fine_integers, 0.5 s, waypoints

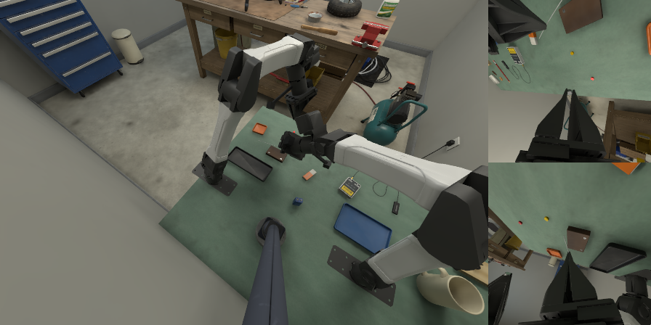R 306 83 76, 24 55 -80, -90 -18 -40, 0. L 419 138 139, 2 -49 -87, 52 75 -40, 9. Camera -105 37 628, 41 28 -87, 56 -83 0
30602,8341,7627,-20179,14854,1798,0,41899,13817,13872,7804,27906,-7157,905

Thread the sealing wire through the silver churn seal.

30440,8493,9845,-19438,10114,164,0,41362,12541,13963,7685,28061,-7270,428
